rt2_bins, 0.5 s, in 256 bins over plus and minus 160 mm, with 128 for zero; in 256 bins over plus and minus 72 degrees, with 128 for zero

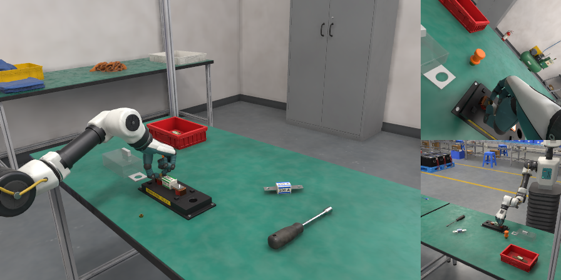R 599 -302 43, -3 -7 -100, 98 -19 -1, 5, tips 17 32 107, 18 60 108, 6 45 65, -10 42 57, -22 41 52. Base. Camera -121 -950 513, 78 51 -35, 53 -84 -4

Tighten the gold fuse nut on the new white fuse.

0 131 129 128 131 132 219 255 128 129 127 128 126 127 128 127 136 128 126 135 129 126 134 128 128 128
